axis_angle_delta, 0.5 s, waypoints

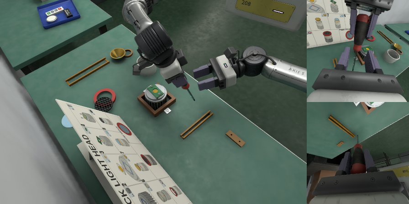R 556 -95 1036, -30 28 -91, -70 -71 1, 33. L 506 -46 1006, 69 -68 -23, -70 -71 1, 42. Base. Camera 940 120 1537, -43 -37 -82, -57 82 -7

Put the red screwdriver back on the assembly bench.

right position: 0.0 0.0 0.0; rotation: 0.29 0.57 -0.77 0.1; gripper: 0.0
left position: 3.3 -3.1 -1.1; rotation: 0.75 0.65 -0.12 1.4
base: 0.0 0.0 0.0
